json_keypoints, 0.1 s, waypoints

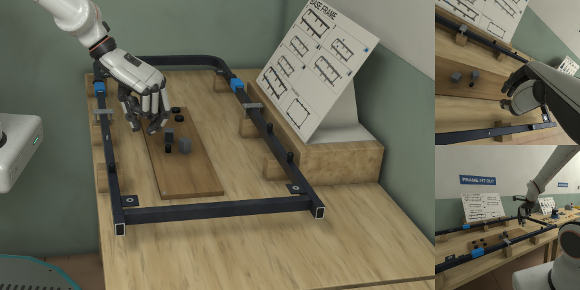R 488 -11 141, 4 -1 -100, 99 -15 4, 16, tips 21 47 177, 34 85 178, 9 85 178, -14 57 94, -30 55 84. Base. Camera 671 -1317 764, 0 89 -45, 100 3 6
{"arm": {"points": [483.5, -9.3, 260.7, 470.4, -8.1, 140.0, 506.3, -13.5, 141.5], "thumb": [21.1, 47.5, 176.9], "index": [33.6, 85.2, 177.8], "middle": [8.8, 85.0, 177.6], "ring": [-14.0, 56.9, 94.2], "little": [-30.2, 55.0, 84.5]}, "base": [0.0, 0.0, 0.000]}

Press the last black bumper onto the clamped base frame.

{"arm": {"points": [486.6, -5.1, 262.1, 473.8, -2.4, 141.4, 509.4, -9.6, 142.9], "thumb": [21.3, 47.4, 176.5], "index": [33.6, 85.9, 178.1], "middle": [8.8, 85.0, 177.7], "ring": [-14.1, 56.2, 93.9], "little": [-29.9, 55.1, 84.9]}, "base": [0.2, 0.0, 0.000]}
